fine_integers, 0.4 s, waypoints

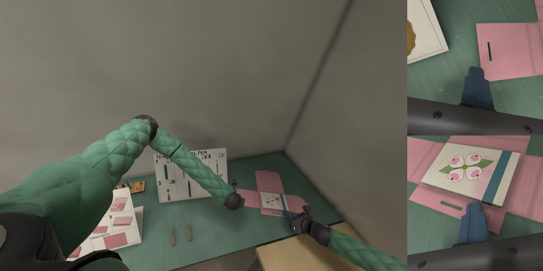R 662 -273 16, 57 53 -63, 68 -73 0, 0. L 635 9 56, 54 -7 -84, -10 -99 2, 0. Base. Camera 142 25 909, 73 25 -64, 33 -94 0
66191,-27331,1624,-24024,-9398,-11500,0,63491,912,5583,29666,-1461,8717,0,0,0,0

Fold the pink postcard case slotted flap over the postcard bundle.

66005,-27315,639,-24189,-9424,-11274,0,64055,981,3966,27518,-3647,12224,0,-4,8,5
